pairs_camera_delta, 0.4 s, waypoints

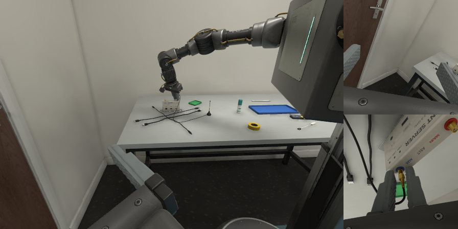R 33 -113 1100, 25 66 71, -80 -28 53, 15. L -102 72 142, -64 -24 73, 74 -44 51, 110. Camera 1232, -1 -92 -40

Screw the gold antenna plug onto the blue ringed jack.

R: position x=+4 y=-1 z=+5 rotation rx=-16.9 ry=+7.2 rz=+19.1 | L: position x=+0 y=+0 z=+0
